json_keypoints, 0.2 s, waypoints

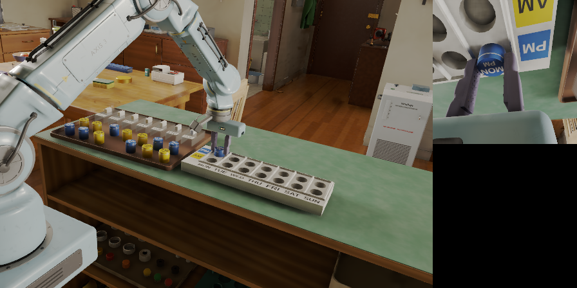R 618 -142 52, 0 0 -100, 1 100 0, 29. Base. Camera -247 -546 469, 83 39 -39, 45 -89 8
{"arm": {"points": [618.1, -142.7, 172.0, 618.2, -166.9, 51.9, 618.5, -118.0, 52.0]}, "base": [0.0, 0.0, 0.000]}

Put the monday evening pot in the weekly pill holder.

{"arm": {"points": [618.0, -142.4, 168.6, 618.3, -164.9, 48.6, 618.6, -119.8, 48.6]}, "base": [0.0, -0.1, 0.000]}
